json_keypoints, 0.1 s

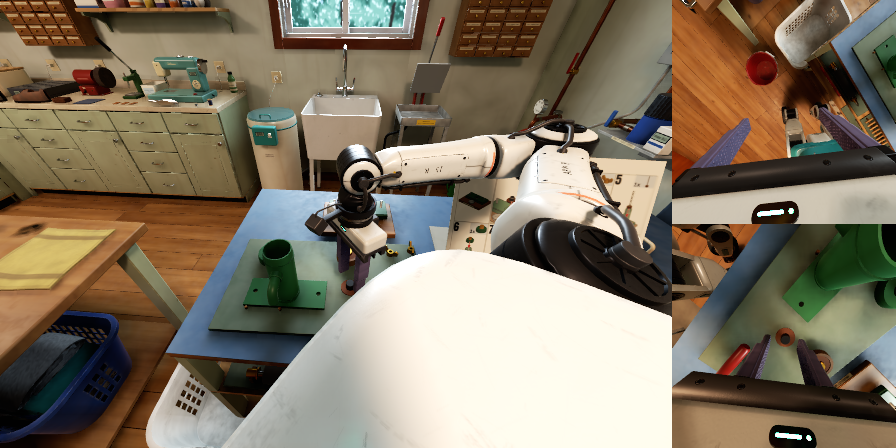R 285 -364 60, 0 0 -100, 91 -41 0, 50. L 337 158 289, 0 0 -100, 0 -100 0, 128. Base. Head -55 40. Camera 119 -70 495, 44 -62 -65, -82 -58 0
{"right": {"points": [284.7, -364.0, 180.4, 252.6, -349.6, 60.5, 316.5, -377.9, 60.3]}, "left": {"points": [337.3, 158.6, 408.5, 337.6, 84.3, 288.7, 337.2, 232.3, 288.4]}, "base": [0.0, 0.0, 0.000], "head": [-0.957, 0.701]}

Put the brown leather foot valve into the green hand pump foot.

{"right": {"points": [283.6, -364.5, 177.1, 252.4, -350.4, 56.9, 315.9, -379.4, 57.3]}, "left": {"points": [337.6, 158.8, 408.1, 337.8, 84.5, 288.3, 337.4, 232.5, 287.9]}, "base": [-0.2, 0.1, 0.000]}
